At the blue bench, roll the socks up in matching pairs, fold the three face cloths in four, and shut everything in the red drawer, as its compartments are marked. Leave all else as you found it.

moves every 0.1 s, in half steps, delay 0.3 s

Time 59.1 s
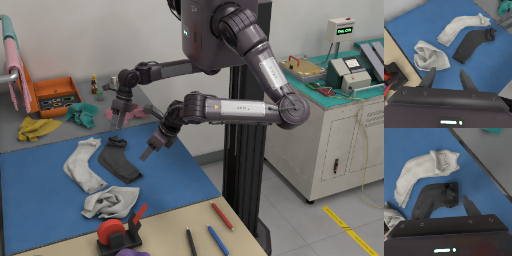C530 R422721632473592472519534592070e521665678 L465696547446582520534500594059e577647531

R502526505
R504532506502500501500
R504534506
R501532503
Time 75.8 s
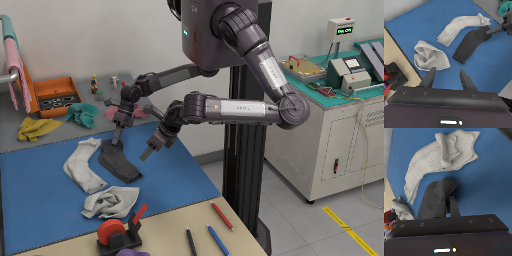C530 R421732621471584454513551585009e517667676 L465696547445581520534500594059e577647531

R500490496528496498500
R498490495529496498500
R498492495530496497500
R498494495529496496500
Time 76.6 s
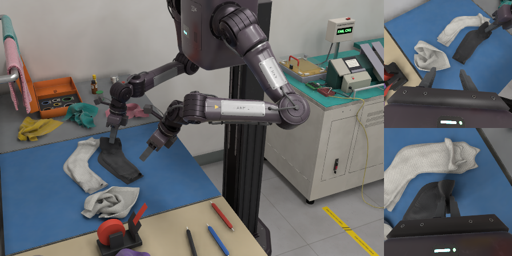C530 R420728618478597494510508599009e490669689 L465696547446582520534500594059e577647531

R500498491529494498500
R499498493529494498500
R499500493529494498500
R502502492529494498500
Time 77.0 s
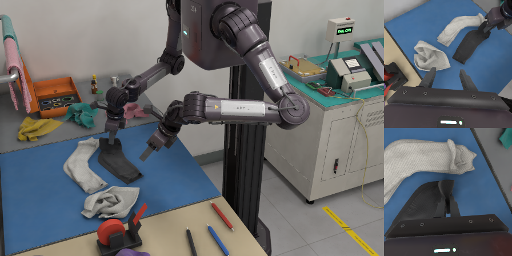C530 R420728616480596517507485599009e475668685 L465696547446582520534500594059e577647531

R502502492529492498500
R500502491529492498500
R500504491530494501500
R502504492530494501500
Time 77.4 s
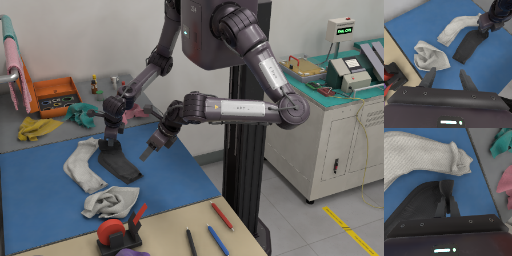C530 R420728614479590537502462593009e465666675 L465696547446582520534500594059e577647531

R501504494527494499500
R501506494524494500500
R503510495526496501500
R503510495526496501500
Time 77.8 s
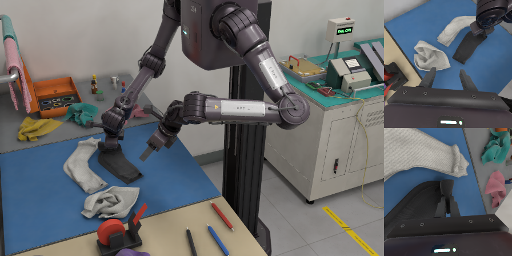C530 R420729612477579556497442581009e460663663 L465696547446582520534500594059e577647531

R502508496523496502500
R501506498522496501500
R500502500515496501500
hold
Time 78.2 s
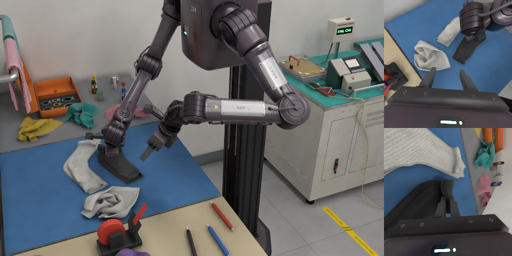C530 R420731610474566570495427568009e459659650 L465696547446582520534500594059e577647531

hold
hold
hold
hold
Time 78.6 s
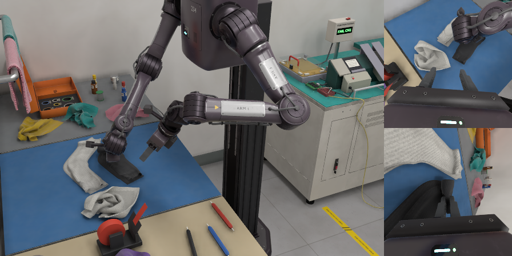C530 R419732610472560575495421561009e460657645 L465696547446581520534500594059e577647531

hold
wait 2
R503500493497494501500
R507502486496486500500
R508502484496484500500
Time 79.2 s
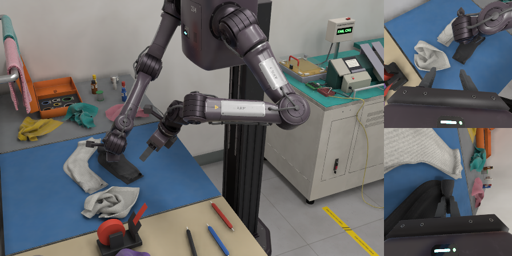C530 R420732610472560575495421561009e460657645 L465696547445581520534500594059e577647531

R504502486496486498510
R503500495496490498505
R501496503498496499511
R499496506
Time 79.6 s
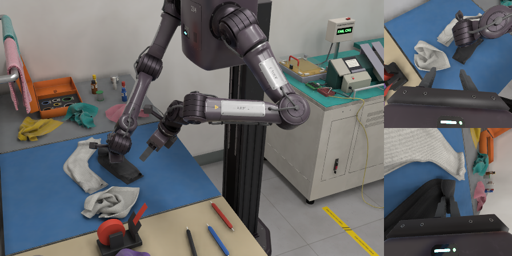C530 R421733606465562570488423563009e460658646 L465696547445581520534500594059e577647531

R499494506500500500516
R501492507
R502492505498500499513
R503492493492500498500
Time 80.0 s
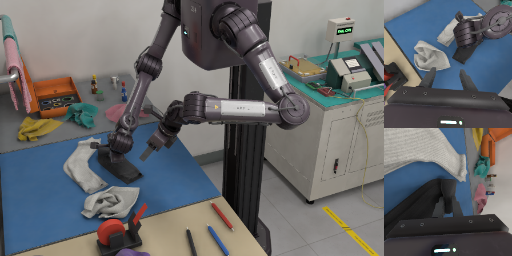C530 R420732607464563569486423563014e459658648 L465696547446582520534500594059e577647531

R504488482484500497500
R507484477478500496500
R507480477476500495510
R505478485472500493500
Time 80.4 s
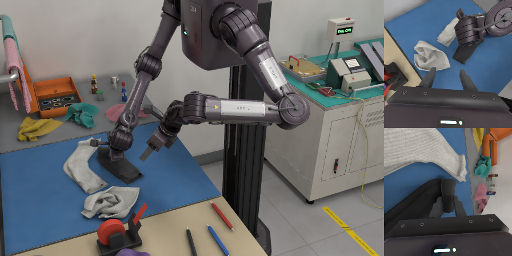C530 R421730605465568565485428568027e459659651 L465696547445581520534500594059e577647531

R503474495468500494508
R500470504466500493500
R501466507464500492507
R500466509464500492500
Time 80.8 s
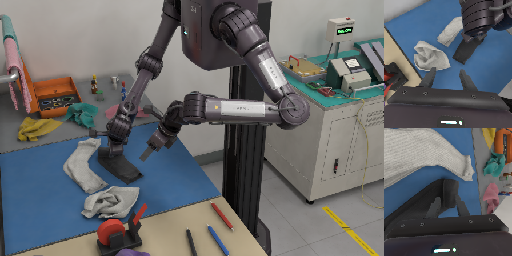C530 R422725600468582548482445582045e460662661 L465696547445581520534500594059e577647531

R499470511466500493508
R498478513466502493500
R498486513466502493504
R497494516464500492500
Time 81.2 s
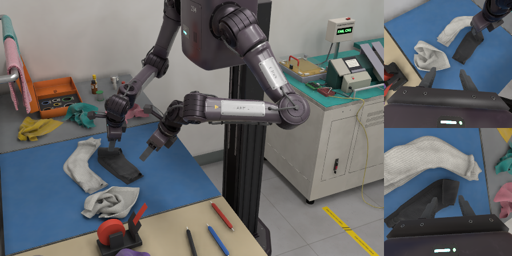C530 R422718602474593524480470593060e467666674 L465695547445581520534500594059e577647531

R495500520463500494503
R495504524463500494500
R495504529468500494500
R496504522479500497500
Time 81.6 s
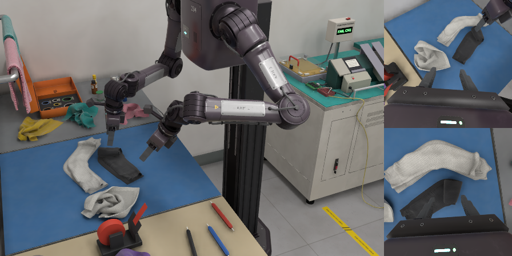C530 R421717605480598497479499598067e484670681 L465696547446581520534500594059e577647531

Re512500494
hold
R497500505502500501504
R499500511490500498500e516500481
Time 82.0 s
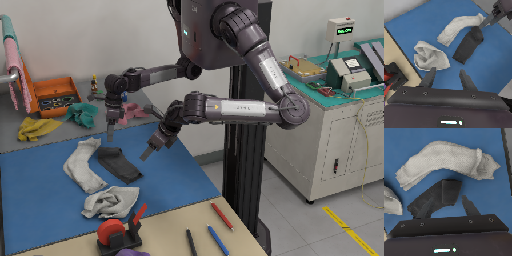C530 R420717609482597481479515597067e498671677 L465695547445581520534500594059e577647531

R497500521474500494500
R500504522477500493500e547492438
R503504512490500498500e505498480
R498500504e477504511
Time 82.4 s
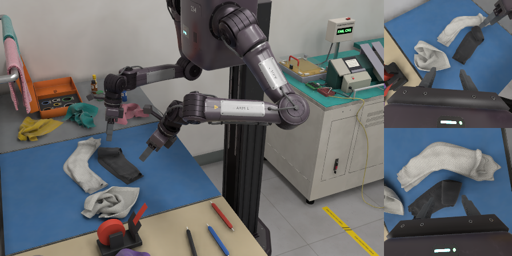C530 R419718611484595472479524595067e503670672 L464696547446582520534500594059e577647531

Re470506521
Re467504522
R500498504492500498504e480502504
R499498511478500494500e505498467
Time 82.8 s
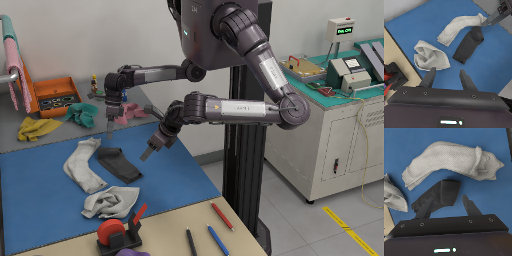C530 R419718612485594468480528594071e502671672 L465696547446582520534500594059e577647531

R500500513474500494500e512496451
R501500507484500497500e505498471
R501500503
hold
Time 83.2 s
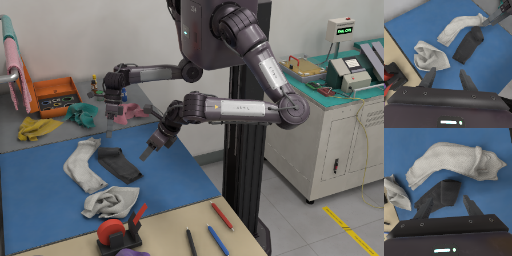C530 R419718614488589457481540589075e501670668 L465696547445581520534500594059e577647531

hold
R500508504492508498496
R499518506483518499500
R499526511481522498500
R500530513483522499500
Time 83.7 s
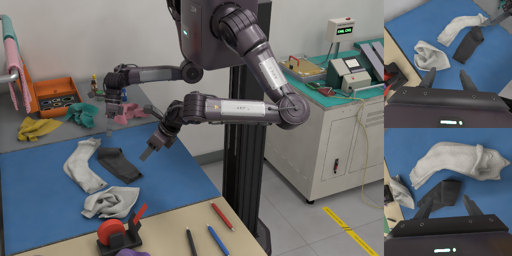C530 R419719614488588454482543588075e502670667 L465696547446582520534500594059e577647531

R499530511482522500496
R499528506482520500500
R497528501487512500496
R499526497491504500500
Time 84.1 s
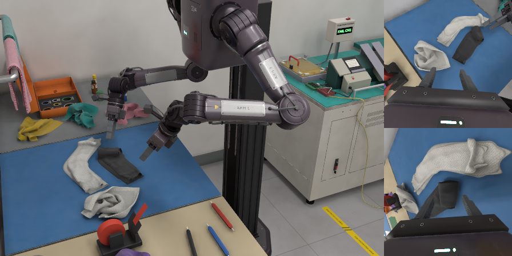C530 R419725616481582445497555583067e509669671 L465695547445581520534500594059e577647531

R499520493493500501500
R501516489494500499496
R502508486494500499500
R501502483495500502496
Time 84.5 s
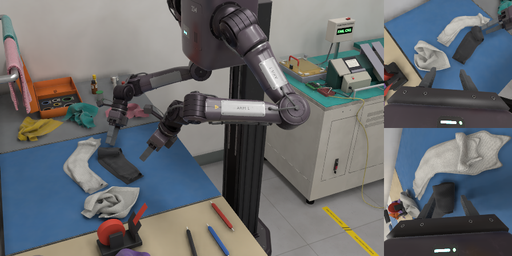C530 R418731615477576439503563578063e510669671 L465696547446582520534500594059e577647531

R500504476495500502500
R499502479494500499496
R499502479494500499500
R499500488495500502496e492502507
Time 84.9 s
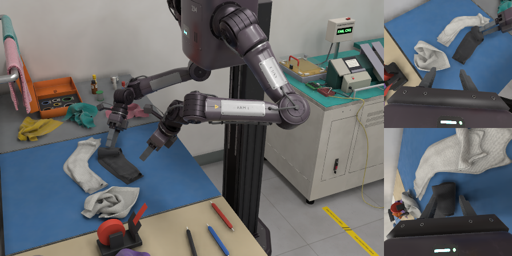C530 R418732612476574437502566575055e510669670 L465695548445581520534500594059e577647531

R499504493495500502500
R501506503497500501496
R500508504
R500510504498500499496
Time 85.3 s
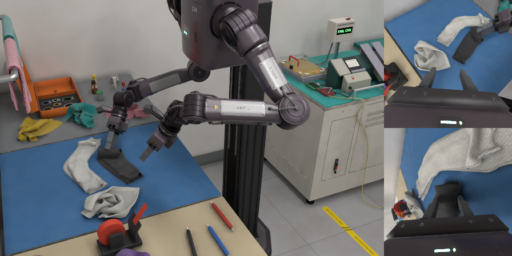C530 R418733609477572434502568573047e508669670 L465696547446582520534500594059e577647531

R500512504498500499500
R501510503498500499496
hold
R499508502500500500496
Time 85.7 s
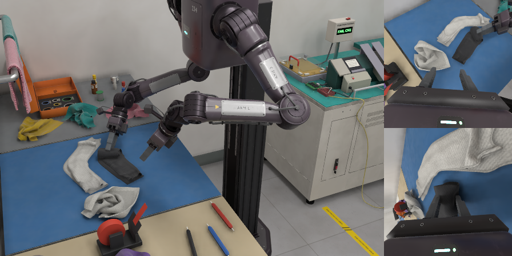C530 R418734609477571433502569572038e508669670 L465695547445581520534500594059e577647531

hold
R500506500499500502496
hold
R500502500500500500496
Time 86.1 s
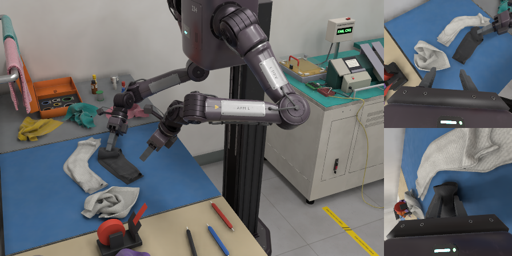C530 R418734609477571433503569572029e507670670 L465696547445581520534500594059e577647531

hold
R498500499499500502496
hold
R501498503500500500496
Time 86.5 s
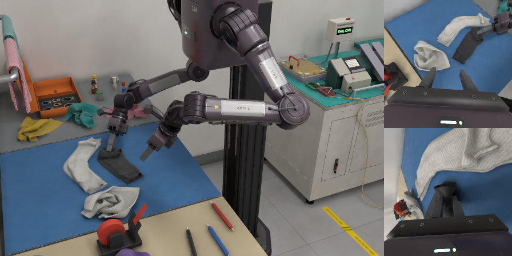C530 R418735609477571433503569572021e507670670 L465696547446582520534500594059e577647531

hold
R501500503500500500496
hold
R501500503500500500497
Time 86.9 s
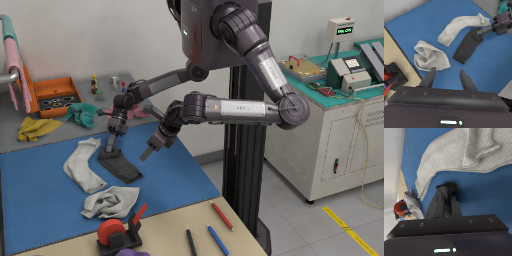C530 R418735609477570433502569572014e507670670 L465696547445581520534500594059e577647531

hold
hold
hold
R501500503500500500497
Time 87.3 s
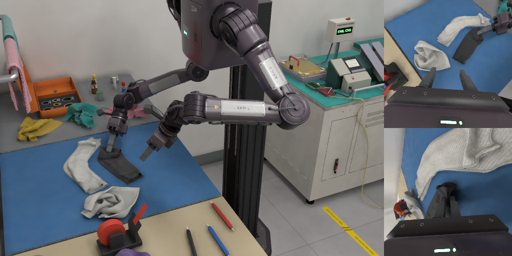C530 R418735609477570433502570572010e507670670 L465696547445581520534500594059e577647531

R501500503500500500505
hold
R500502504502500501500
R501498503513500502500
R501490503524498500500
R502484501529498498500
R502480501529498498500
R503480499529498500500
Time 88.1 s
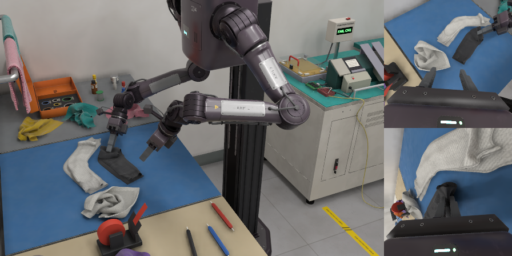C530 R418734609477576439501563578010e509669671 L465696547445581520534500594059e577647531

R503482499529496500500
R505486498529494500500
R506488496530490503500
R504490495529488505500
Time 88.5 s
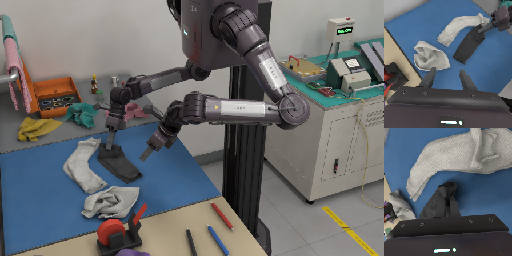C530 R418730608479588457500544590009e507670674 L465696547445581520534500594059e577647531

R504490495530488503505
R507490494530488503500
R508492493530488503500
R508492493530490503500
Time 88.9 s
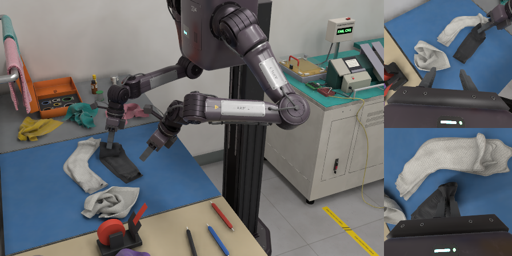C530 R419728607479595476492523597009e497671681 L465696547445581520534500594059e577647531

R507492494530488503500
R507494494530488503500
R508496493529488505500
R506498492528488507500
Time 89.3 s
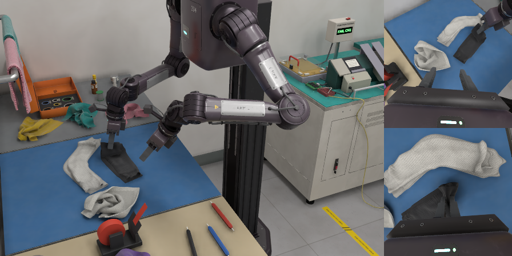C530 R421726605478598497483499599009e482670683 L465696547446582520534500594059e577647531

R506498492528486507500
R508500493529486509500
R511502492528486511500
R509502491528486511500
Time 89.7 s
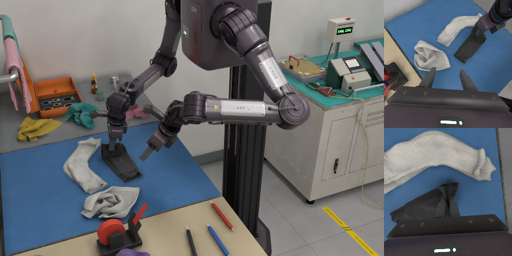C530 R422726603473595516474477594008e470667678 L465696547446582520534500594059e577647531

R509502491529486509500
R511502492529484509500
R510502494527486508500
R508504493524488509500
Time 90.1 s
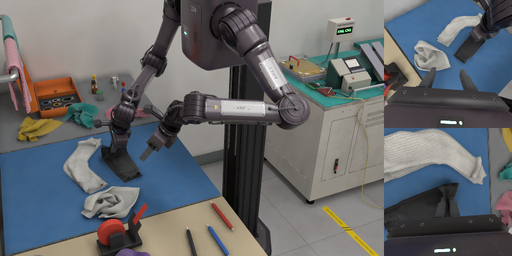C530 R424727601463587533468454583008e461664670 L465696547445582520534500594059e577647531

R508506493522488510500
R507508494519488511500
R507508494519488511500
R508508493519488511500
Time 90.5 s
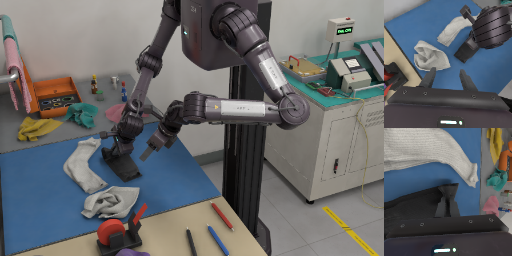C530 R426728599453576545464437569008e458661661 L465696547446582520534500594059e577647531

R508508493517490510500
R508508493512492508500
R508506493504494502500
R508506493500496500500
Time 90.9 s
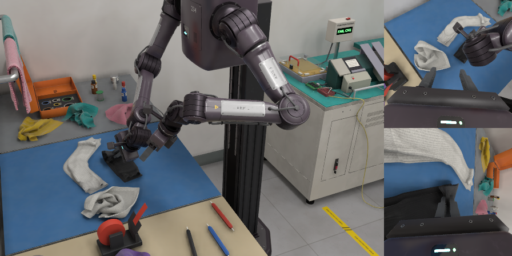C530 R427730597443564551465425555008e458659652 L465696547446582520534500594059e577647531

R510506494500496500500
hold
hold
hold
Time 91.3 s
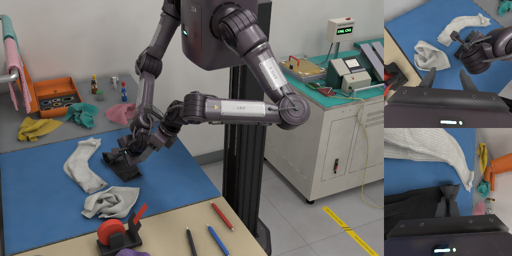C530 R429732595440562550464423553008e459659649 L465696547446582520534500594059e577647531

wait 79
R502500501
R503500499500500500510
R502498501500500500506
R499496502500500500511
R498496504
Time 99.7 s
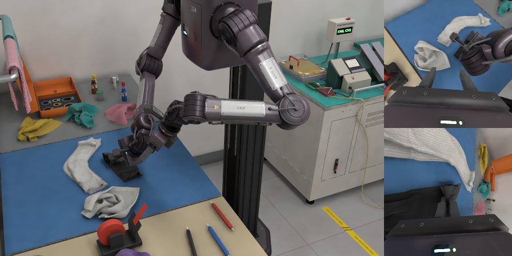C530 R429732594440563550463423552008e460659648 L465696547445581520534500594059e577647531

R499494506500500500507
R498492508
R499494506498500499500
R501494503496500498500 L507498499
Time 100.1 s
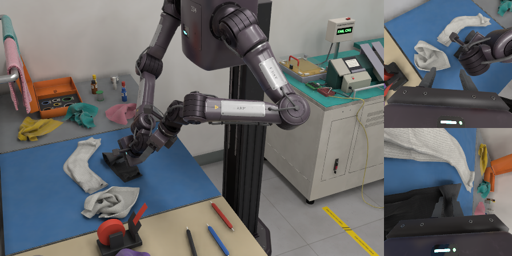C530 R429732594440562550463423552025e459659649 L465696547445581520534500594059e577647531

R504494497493500497500 L514496493
R507494494494500495500 L523494489
R508494493494500495503 L532492484
R509494491491500496500 L537492482
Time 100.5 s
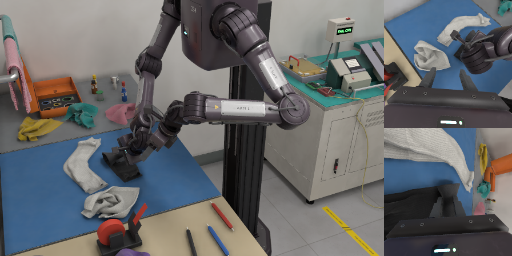C530 R428730595441564549463425554025e458659651 L466695547446582520534500594059e578646531

R509494491491500496500 L538492480
R509492491494500495500 L535492481499500497500
R509492491494500495500 L533492482
R508490493492500494500 L527494486
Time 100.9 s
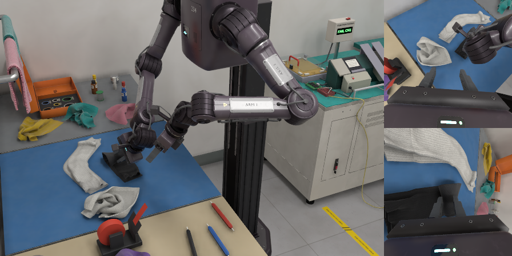C530 R430729592443569545460429558028e459660653 L472694543445581520534500594059e586641533

R506488496490500493508 L517496492
R503486499483500490500 L508496497
R502480501475502484508 L504498502
R501472503470502479500
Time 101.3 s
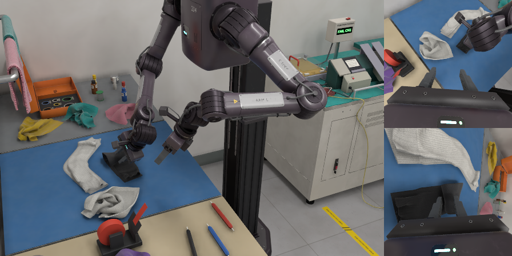C530 R432727590447574541457435562035e459661655 L479693538446582520534500594059e590638535

R497464505470502479508
R497462507470502479500
R496464509469502481508 L501498503
R496472509471502482500
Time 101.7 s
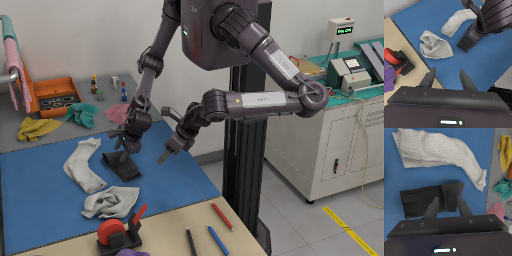C530 R432722590458587525450454574051e462664667 L479693538446582520534500594059e590638535

R495482511472502480504
R493492514470502479500
R492500521469502481503
R489504528468502483500
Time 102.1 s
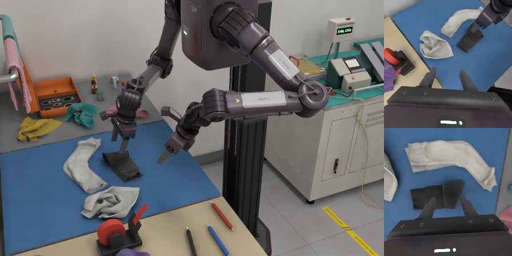C530 R431715591472596504446481582064e474669676 L479693538446582519534500594059e590638535

R485504531470504484500
R491504524483502490500e554498466
Re502500486
R496500503500502500500e481500498
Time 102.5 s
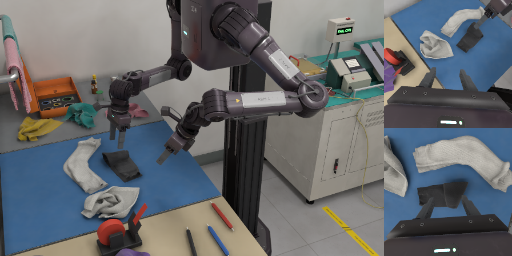C530 R429716596487597481446509584067e497671673 L479693538446582519534500594059e590638535

Re478500499
Re478500496
Re476502495
Re473500496
